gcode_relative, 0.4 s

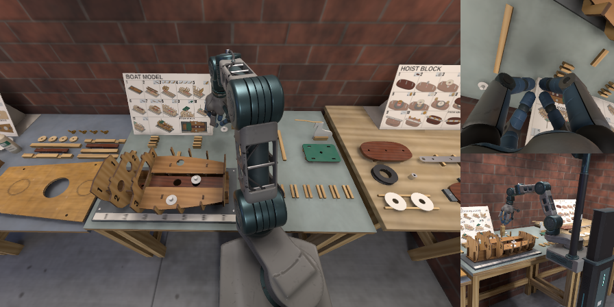R 626 217 126, 15 10 -98, 36 92 15, 17, tips 0 -18 158, 18 0 157, 0 18 157, -18 0 158. Base. Head 0 52. Camera 16 163 665, 62 0 -78, 0 -100 0

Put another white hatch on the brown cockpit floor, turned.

G91 G1 X71.5 Y-24.4 Z-48.9 A0.3 B-2.9 C7.0 S16.6
